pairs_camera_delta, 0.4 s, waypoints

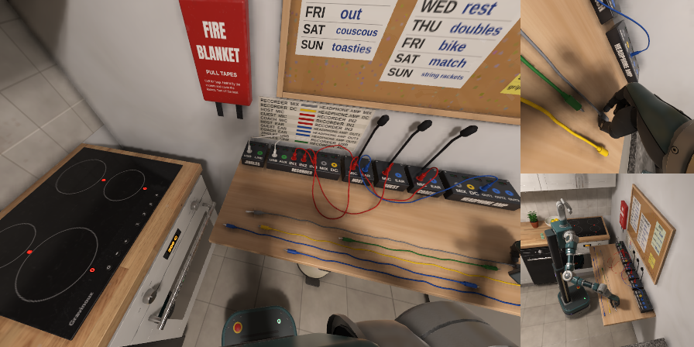R 748 263 548, 42 64 65, 22 -76 61, 8, tips 15 30 124, 15 63 125, 6 43 75, -10 41 66, -22 39 60. Base. Head -7 52. Camera 1537, 0 -62 -78

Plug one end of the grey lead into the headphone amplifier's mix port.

position x=+0 y=+2 z=+2 rotation rx=+0.1 ry=+0.0 rz=+0.0 grip=+1 thumb thumb_x=+0 thumb_y=+0 thumb_z=+0 index index_x=+0 index_y=+0 index_z=+0 middle middle_x=+0 middle_y=+0 middle_z=+0 ring ring_x=+0 ring_y=+0 ring_z=+0 little little_x=+0 little_y=+0 little_z=+0 | base forward=+0 left=+0 turn_left=+0.0
